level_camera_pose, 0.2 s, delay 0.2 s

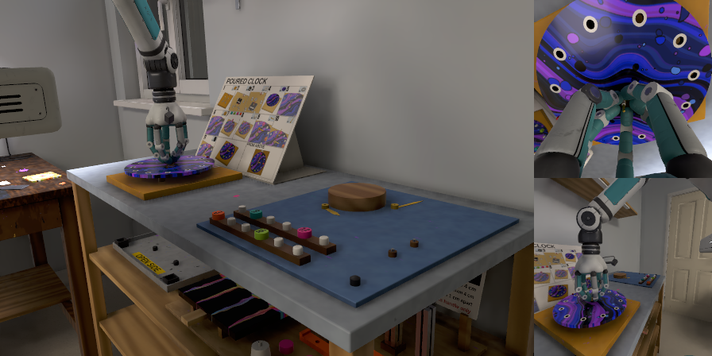R -272 229 1185, 0 100 1, -80 0 60, 14, tips 0 -13 144, 14 -10 145, 14 8 145, -4 15 144, -14 0 145. Base. Camera 295, -1 24 97, 100 4 0
R432557546500600501420500560014t500500500i500500500m500500500r500500500l500500500 B500500500

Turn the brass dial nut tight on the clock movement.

R432564545500600500492500600000t500506497i486510492m486492493r502487494l513500493
